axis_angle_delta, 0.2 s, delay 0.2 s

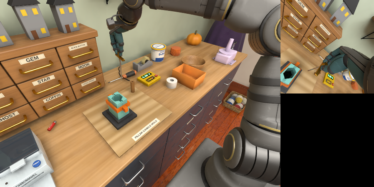R 555 22 297, -1 0 -100, 99 -11 -1, 8, tips 13 28 105, 17 49 105, 3 49 106. Base. Camera 138 298 513, 56 -52 -65, -68 -73 0

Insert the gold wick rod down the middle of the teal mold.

position: -3.1 5.4 -5.9; rotation: 0.06 0.07 1.00 7.1; gripper: 0.0; thumb: 0.0 1.1 -0.3; index: 0.0 -0.7 -0.2; middle: 0.1 -0.5 -0.2
base: 0.0 0.0 0.0
